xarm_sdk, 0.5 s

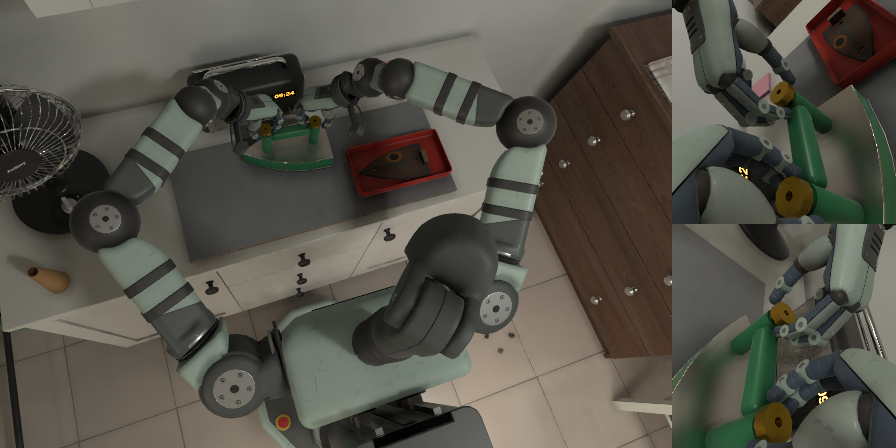R 541 -63 143, 0 -1 -100, 51 86 -1, 29, tips 13 18 104, 20 61 105, 5 60 105, -8 35 47. L 547 48 144, -1 0 -100, -35 94 0, 29, tips 14 -18 105, 20 -60 106, 5 -60 105, -8 -36 47. Base. Camera 41 135 1016, 28 -18 -94, -30 -95 10
right.set_servo_cartesian([541.1, -62.9, 143.3, -179.2, 0.1, 149.5])
right.set_gripper_position(309)
right.move_thumb(13.1, 18.5, 104.5)
right.move_index(20.3, 60.8, 105.4)
right.move_middle(5.1, 60.0, 104.8)
right.move_ring(-8.1, 35.4, 47.3)
left.set_servo_cartesian([547.4, 47.8, 144.0, 179.8, -0.4, -159.6])
left.set_gripper_position(304)
left.move_thumb(13.7, -18.2, 104.5)
left.move_index(20.0, -59.7, 105.5)
left.move_middle(5.2, -59.7, 105.1)
left.move_ring(-8.3, -35.8, 47.3)
base.move(0.0, 0.0, 0.0)

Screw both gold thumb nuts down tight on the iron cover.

right.set_servo_cartesian([541.5, -62.2, 143.5, -179.2, 0.2, 209.5])
right.set_gripper_position(331)
right.move_thumb(13.2, 17.0, 104.6)
right.move_index(20.3, 61.7, 105.4)
right.move_middle(5.1, 60.8, 105.0)
right.move_ring(-8.0, 33.5, 55.3)
left.set_servo_cartesian([547.9, 46.9, 143.3, 179.7, -0.5, -97.1])
left.set_gripper_position(325)
left.move_thumb(12.6, -17.7, 104.5)
left.move_index(20.0, -61.7, 105.5)
left.move_middle(5.2, -60.5, 105.0)
left.move_ring(-8.2, -33.6, 54.4)
